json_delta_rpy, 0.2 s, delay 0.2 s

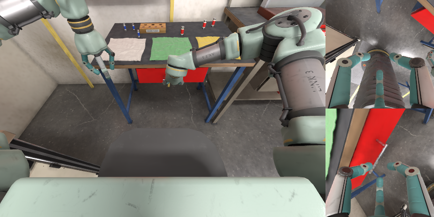R 605 -67 748, 60 0 -80, -80 0 -60, 40, tips 0 -28 146, 24 14 147, -24 14 147. L 487 223 897, 0 0 -100, 87 -50 0, 51, tips 0 34 147, 29 -17 147, -29 -17 147. Base. Head 0 55. Camera 98 -16 1188, 57 1 -82, 0 -100 -1

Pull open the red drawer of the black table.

{"right": {"position": {"x": 3.3, "y": -0.1, "z": -4.1}, "rotation": {"roll": 0.0, "pitch": -0.6, "yaw": 0.0}}}
